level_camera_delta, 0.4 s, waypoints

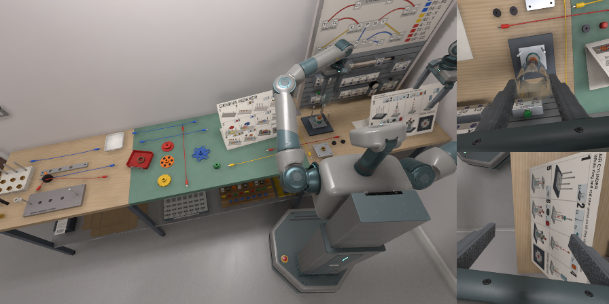R 902 847 881, 0 100 0, -2 0 100, 128. L 490 907 1020, 0 100 -1, -98 0 -18, 57. Base. Camera 1192, -7 82 57, 100 8 0

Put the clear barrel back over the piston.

R500500500 L500616500500500500494 B500500500
